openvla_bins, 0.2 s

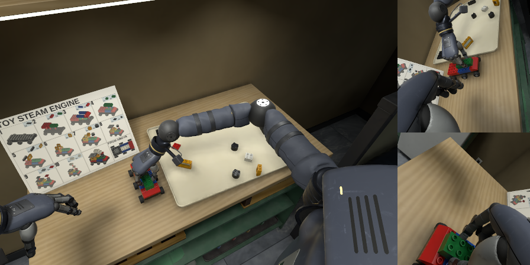R -187 174 875, -5 69 72, -87 32 -37, 16, tips 17 25 124, 17 67 126, 7 45 63, -10 43 56, -22 42 50. L -335 227 562, -2 71 71, -53 59 -60, 96, tips 15 12 123, 21 -106 124, 4 -106 125, -13 -107 122, -28 -104 102. Base. Camera 818, 2 -71 -71

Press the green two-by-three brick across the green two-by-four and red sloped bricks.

128 127 127 128 128 128 47 128 124 128 128 132 128 128 128 128 128 128 128 128 128 128 128 128 128 128 128 128 255 128 128 128 128 128 128 128 128 128 128 128 128 128 128 128 128 128 128
